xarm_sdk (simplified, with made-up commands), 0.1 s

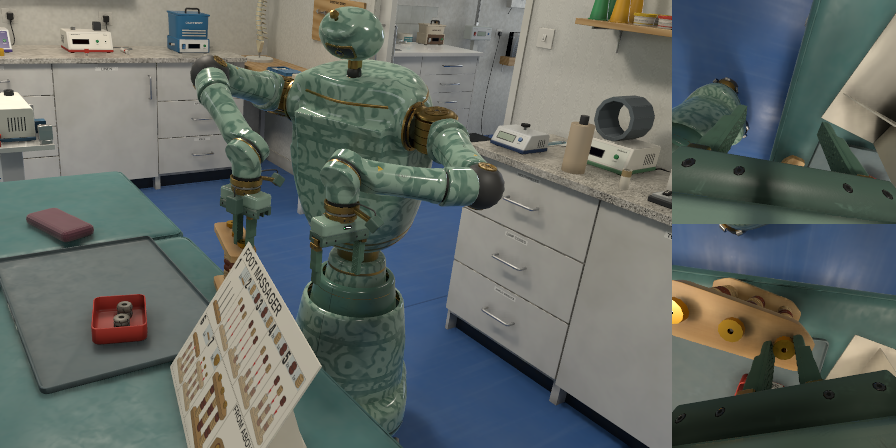R 522 12 878, 0 -1 -100, 2 100 -1, 24. L 536 274 895, 0 1 -100, 94 -34 -1, 88. Base. Camera 1511 901 1463, -78 -51 -37, -57 82 8
right.set_servo_cartesian([522.1, 12.2, 878.0, -179.5, 0.1, 178.9])
right.set_gripper_position(189)
left.set_servo_cartesian([535.8, 274.4, 895.3, -179.7, -0.7, 69.8])
left.set_gripper_position(676)
base.move(0.0, 0.0, 0.0)

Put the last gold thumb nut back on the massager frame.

right.set_servo_cartesian([523.0, 13.2, 878.4, -180.0, 0.1, 152.4])
right.set_gripper_position(162)
left.set_servo_cartesian([536.0, 274.5, 895.9, -179.7, -0.7, 69.8])
